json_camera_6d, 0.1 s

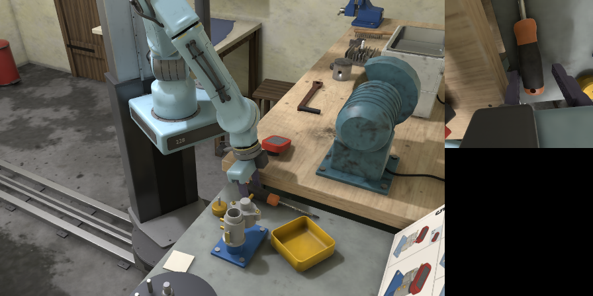R 84 92 991, 24 87 43, -50 50 -71, 50. Base. Camera 652, -2 -83 -56
{"arm": {"position": [0.084, 0.092, 0.991], "rotation": [0.832, 0.044, -0.553, -0.498, 0.496, -0.711], "gripper": 0.050}, "base": [0.000, 0.000, 0.000]}

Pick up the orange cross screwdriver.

{"arm": {"position": [0.083, 0.097, 0.992], "rotation": [0.831, 0.043, -0.554, -0.500, 0.494, -0.711], "gripper": 0.050}, "base": [0.000, 0.000, 0.000]}
